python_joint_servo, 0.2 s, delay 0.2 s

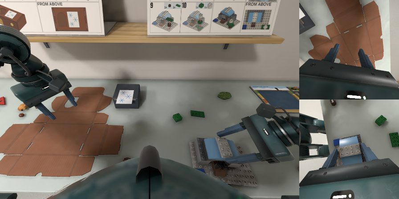R joints 92 104 -102 141 -66 59 -58, 255 -236 97, 6 63 -77, 100 -9 0, 71. L joints 94 72 -82 125 -83 99 -74, 358 291 153, 1 1 -100, -79 61 0, 61. Torso joints 304. Base. Head 0 46. Camera 110 0 453, 70 0 -72, 0 -100 0
right.servo_j([1.598, 1.810, -1.778, 2.461, -1.144, 1.030, -1.012])
right.gripper.move(0.071)
left.servo_j([1.648, 1.248, -1.431, 2.181, -1.442, 1.733, -1.286])
left.gripper.move(0.061)
torso.move(0.304)
base.move(0.000, 0.000, 0.000)
head.move(0.000, 0.799)

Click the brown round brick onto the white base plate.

right.servo_j([1.678, 1.702, -1.598, 2.446, -1.152, 1.242, -0.954])
left.servo_j([1.635, 1.135, -1.425, 2.315, -1.419, 1.706, -0.857])
left.gripper.move(0.045)
